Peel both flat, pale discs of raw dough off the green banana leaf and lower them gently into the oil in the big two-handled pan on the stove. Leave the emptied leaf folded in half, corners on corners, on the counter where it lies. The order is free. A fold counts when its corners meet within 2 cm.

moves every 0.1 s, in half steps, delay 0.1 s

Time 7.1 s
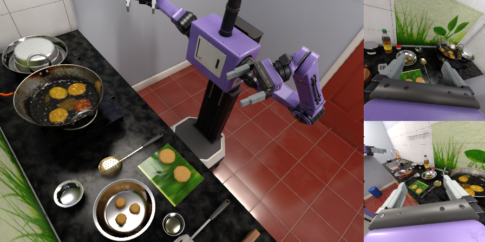C553 R474637491503520402400501498094e480682607 L556629377411538474467489594094e653676403

hold
R500504500 L500504500
R500516500e500516500 L500516500e500516500
R500534500e500534500 L500534500e500534500
R500552500e502552501 L500554500e502552501
R500564500e503562502 L500564500e503562502
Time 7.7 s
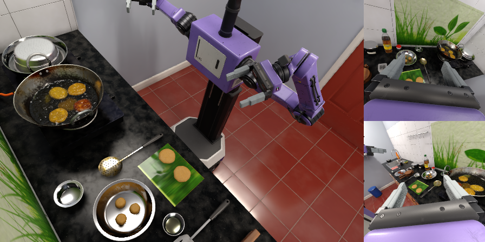C553 R474640491503520402400501498094e480684607 L556631377411538474467489594094e653678403

R500566500e502564501 L500566500e503564502
R500564500e502564501 L500564500e502564501
R500564500e500562500 L500564500e500564500
R500562500e500562500 L500562500e500562500
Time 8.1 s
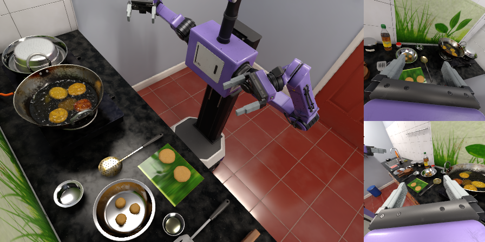C553 R474650491503519402400501498094e480694607 L556641377411538474467489594094e654688403

R500562500e500562500 L500562500e500562500
R500554500e498558499 L500554500e498556499
R500542500e498546496 L500540500e495544497
hold
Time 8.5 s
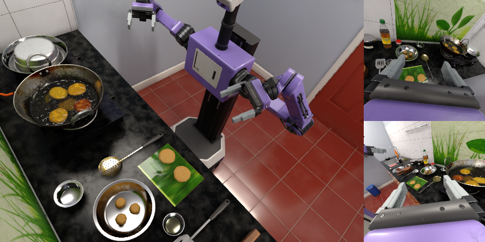C553 R474659491503519402400501498094e481704607 L556651377411538474467489594094e654698403

hold
hold
hold
R505512487503500499500
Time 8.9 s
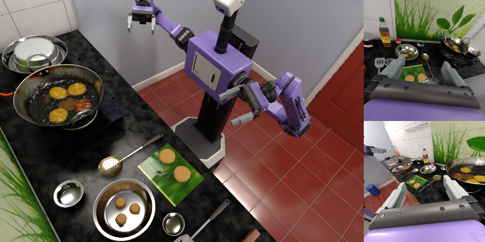C553 R474662491503520402400501498094e480707607 L556654377411538474467489594094e653701403

R511524469504500500497 L500502500
R523546442509500501500
R532562419513502501500
R541576403516502500500
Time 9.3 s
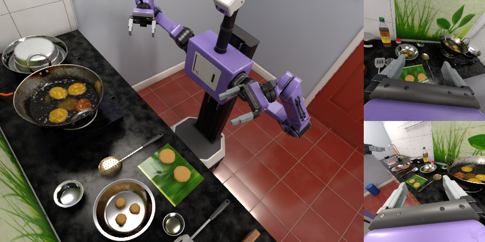C553 R475665487502522402400501498091e479705606 L556654377411538474467489594094e653701403

R544584394516502500496
R546588390518502501500
R546590388519502500497
R546590388519502500500
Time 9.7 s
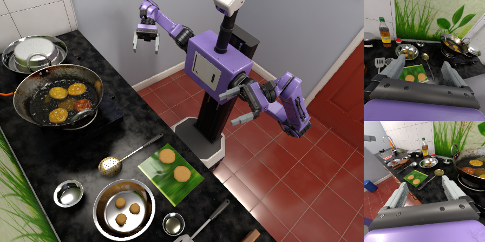C553 R481678471501530405400501499087e475696599 L556654377411538474467489594094e653701403

R546590388518502501500
R546590388518502501500
R547590389518502501496
R547588389516502500500
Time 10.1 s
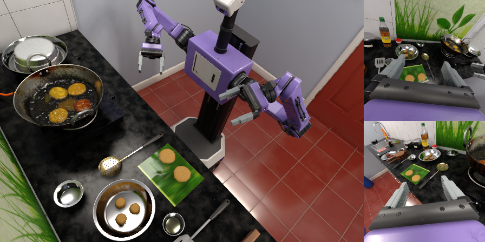C553 R488692453500540408400501500084e470682584 L556654377411538474467489594094e653701403

R547588389516502500500
R546588388516502500500
R546588388519502500495
R546588388519502500500
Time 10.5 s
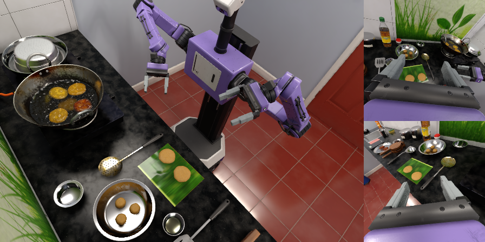C553 R496706435500549413400501501080e470672562 L556654377411538474467489594094e653701403

R546588388519502500500
R546588388518502501500
R546588388516502500496
R547586389516502500500
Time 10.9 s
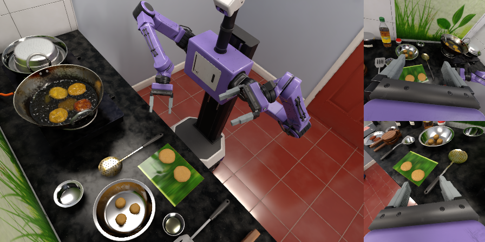C553 R502720417499558419400501502075e473670538 L556654377411538474467489594094e653701403

R547586389516502500500
R546584390516502500500
R542580397516502500497
R535566414513502501500
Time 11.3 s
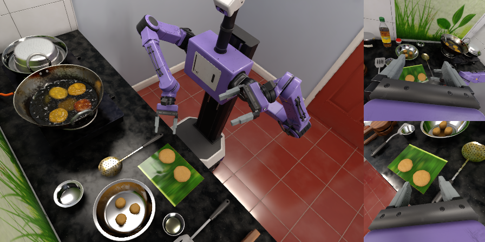C553 R509732401498565424400500503071e480675516 L556654377411538474467489594094e653701403

R527548435509502501500
R516528461
hold
hold
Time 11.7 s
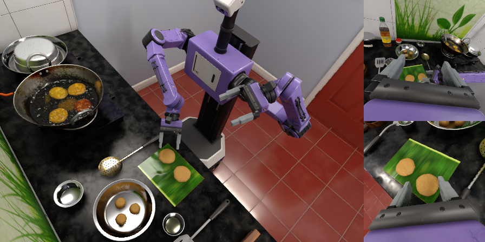C553 R514743388498570429400500504068e488683503 L556654377411538474467489594094e653701403

R500500500500500500500
hold
hold
hold
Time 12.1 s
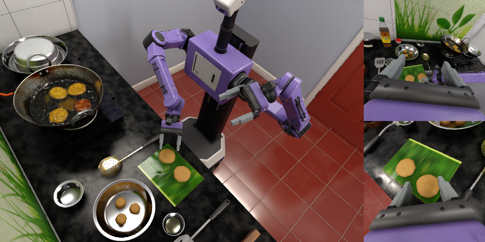C553 R515743387497571429400500504068e489683502 L556654377411538474467489594094e653701403

R495516492500502500500
R491532488
R490546485
R493546484
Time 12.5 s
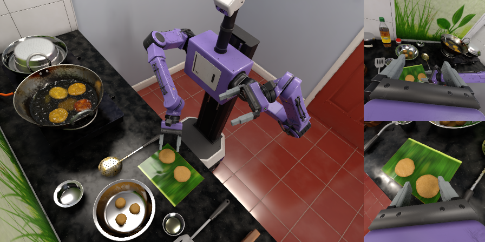C553 R515744386497571429400500504068e489685501 L556654377411538474467489594094e653701403

R495544488
R498536492
R499526497
hold
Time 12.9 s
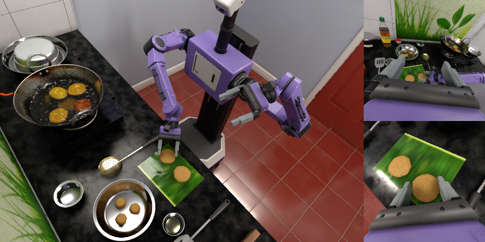C553 R513752384497571429400500505068e489689499 L556654377411538474467489594094e653701403

hold
R500502500
hold
R500502500500500500497
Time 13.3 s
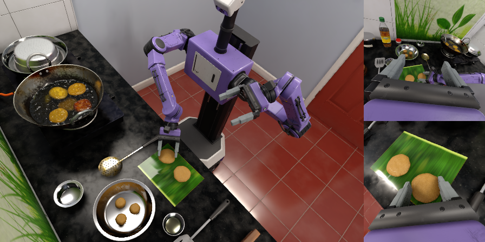C553 R513754384497571429400500505068e490690498 L556654377411538474467489594094e653701403

R500502500500500500496
R500500500500500500497
hold
R500500500500500500497
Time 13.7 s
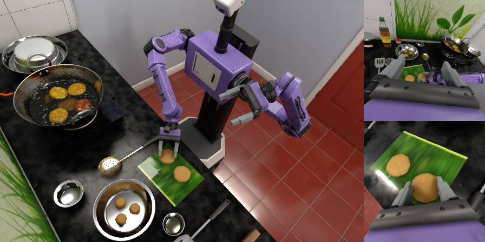C553 R513754383497570429400500505062e490690498 L556654377411538474467489594094e653701403

hold
R500502500500500500497
hold
R500502500501500498497
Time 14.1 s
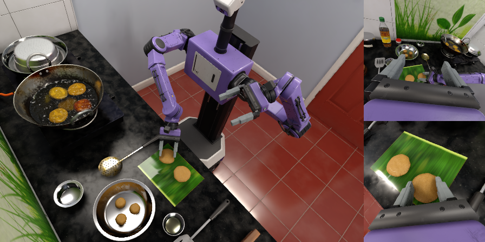C553 R513754383496570429400500505057e490690498 L556654377411538474467489594094e653701403

hold
R500502500501500498497
hold
R500502500500500500497
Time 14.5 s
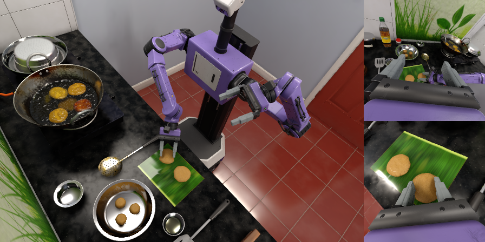C553 R513754383497571429400500505051e490690498 L556654377411538474467489594094e653701403

hold
R500502500500500500497
hold
R500502500500500500497
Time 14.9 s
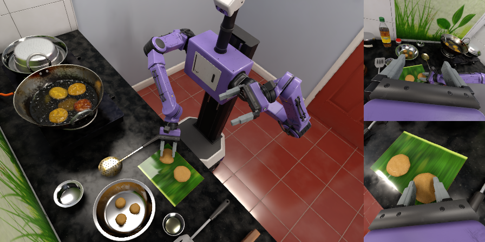C553 R513754384497571429400500505045e490690498 L556654377411538474467489594094e653701403

hold
R500502500500500500497
hold
R500502500500500500497
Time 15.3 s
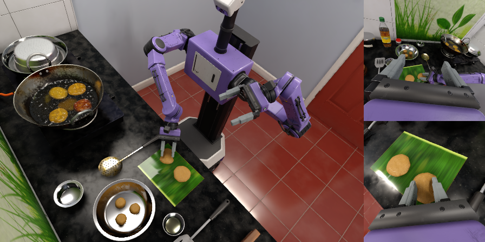C553 R513754384497570429400500505040e490690498 L556654377411538474467489594094e653701403

hold
R500502500500500500497
hold
R500502500501500498497
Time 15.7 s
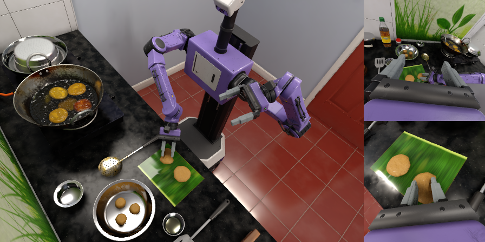C553 R513754384497570429400500505035e490690498 L556654377411538474467489594094e653701403

hold
R500502500503500499497
hold
R500502500500500500497
